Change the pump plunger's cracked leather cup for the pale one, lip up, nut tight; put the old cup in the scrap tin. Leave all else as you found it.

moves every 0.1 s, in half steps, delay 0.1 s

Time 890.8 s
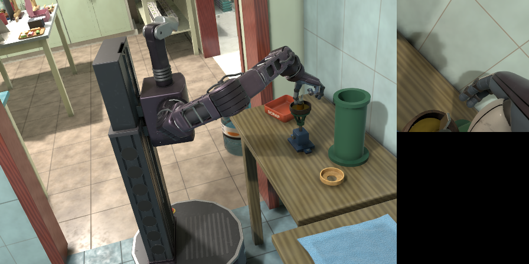C531 R564667546500600500595500530067t516499604i520578605m505579605r492534556l482533550e498625487

R536500502t494502500
R534500516
R530498528t493506501
R518500538t495507501
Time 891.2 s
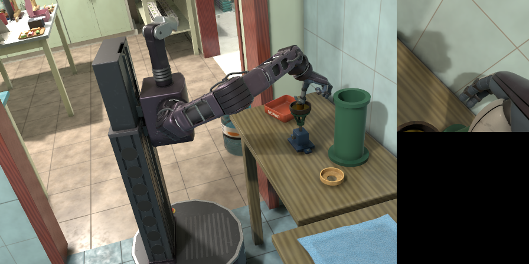C531 R570667546499600500595501530071t513495604i520578605m505579605r492534556l482533550e501625490

R503500541t497508501
R487500538t500510501
R474500532t505509502
R466500522t509507502
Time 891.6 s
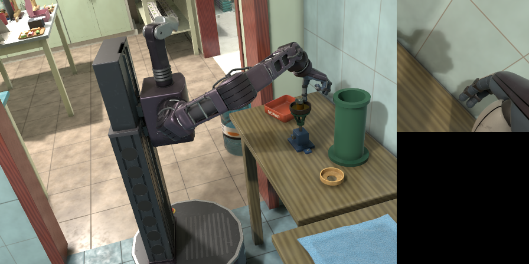C531 R570667552500600500595500530065t502501603i520578605m505579605r492534556l482533550e503624494

R460500509t512503502e480488488
R462502495t515498502
R467504482t516490501
R477504471t516482501
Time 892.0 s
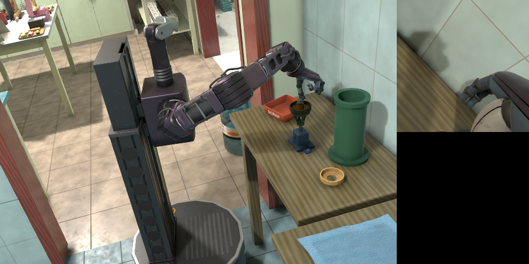C531 R565666552500600500595500531046t506520604i520578605m505579605r492534556l482533550e500622492

R490506466t514474500
R502506466t507467499
R518506469t500464498
R528506479t495466496
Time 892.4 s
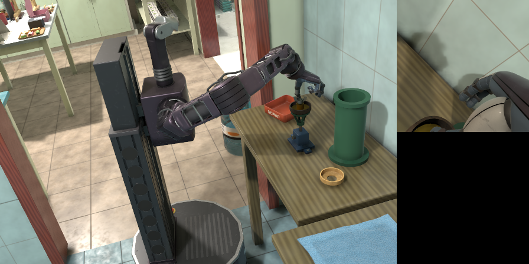C531 R564666547500600500595500530054t532511604i520578605m505579605r492534556l482533550e498624488

R536504492t488476496
R535502510t486488497
R528500525t485498500
R516498535t487507503e517488529
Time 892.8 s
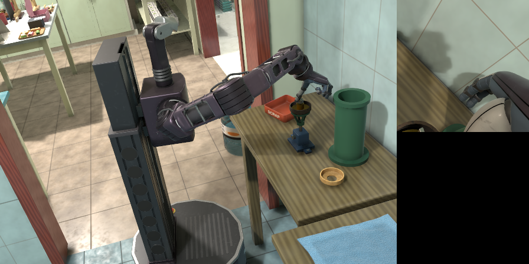C531 R570667546499600500596501530080t525478598i520578605m505579605r492534556l482533550e501626490

R505498541t488513504
R495500542t493518505
R482504533t497520504
R470504521t500518503
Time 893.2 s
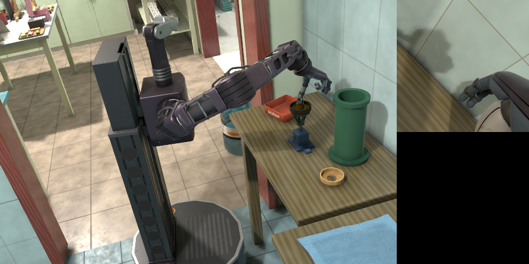C531 R570666552499600499595501530080t505486600i520578605m505579605r492534556l482533550e503623495

R464506508t506515502
R466510496t510510502
R471512483t512505502
R481514472t513500502
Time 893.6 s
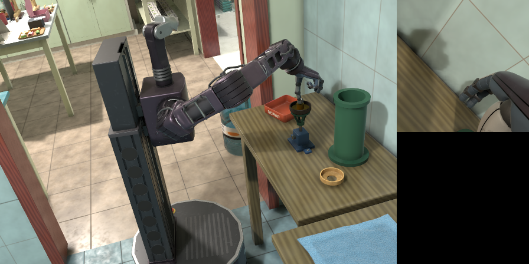C531 R564665553499600499595501531061t501505601i520578605m505579605r492534556l482533550e501622493

R494514464t509496501
R508516465t509492501
R517516471e496510487
R522516480t499490501
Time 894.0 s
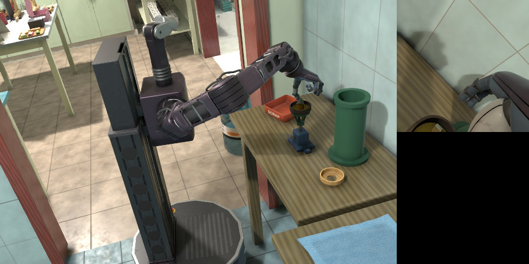C531 R563665547499600500595501530060t517506603i520578605m505579605r492534556l482533550e498623488

R520506491t496495501
R514500500t495498500
R506498503t495500501
Rt495503501
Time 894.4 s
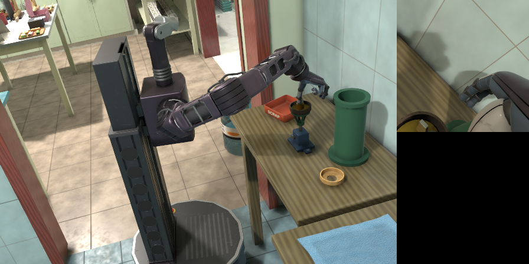C531 R566666544499600500595501530069t516497604i520578605m505579605r492534556l482533550e498624488

Rt495504501
Rt495505501
Rt495506500
Rt494507500
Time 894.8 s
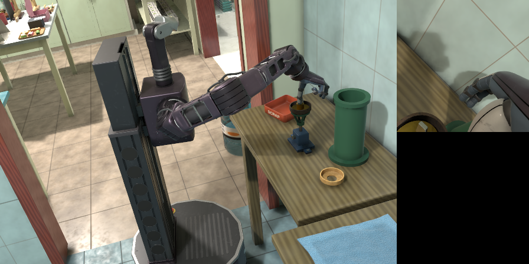C531 R566666545500600500595500530069t515497604i520578605m505579605r492534556l482533550e499624488

hold
R504500501t494506500
R514500502
R523500508
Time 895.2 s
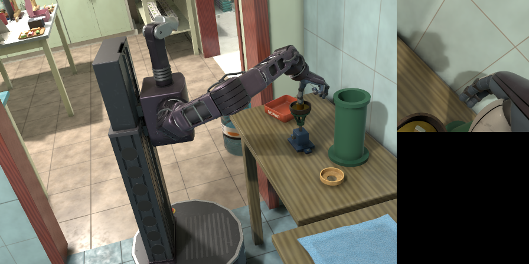C531 R567666545500600500595500530067t513499604i520578605m505579605r492534556l482533550e499624488

R529500517
R526500527t495507501
R514500537
R499500540
